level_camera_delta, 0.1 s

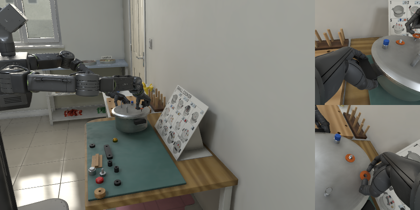R -89 491 1337, -11 99 6, 63 2 78, 11, tips 14 22 91, 15 55 92, 5 38 54, -8 35 48, -18 34 44. L -216 533 1486, 27 77 -58, -90 -1 -43, 59, tips 13 -10 104, 17 -82 105, 3 -83 105, -11 -79 102, -23 -79 90. Base. Camera 624, 0 33 94, 100 0 0

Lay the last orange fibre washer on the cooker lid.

R500504500501500501489t500503499i500496498m500500500r500500500l500500500 L500500500500500500486t500494499i500504500r501501500l500500500 B500500500
